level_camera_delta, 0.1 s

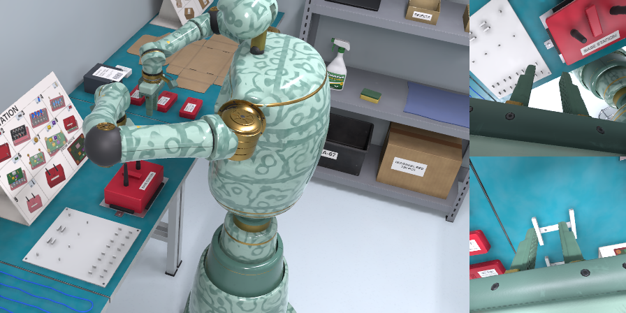R -182 1096 1647, 0 100 0, -30 0 -95, 30. L -242 1021 1259, 0 100 1, 86 0 51, 35. Base. Camera 1226, 6 61 79, 100 -10 0

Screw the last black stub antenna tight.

R500500500 L485507445499500499505 B500500500
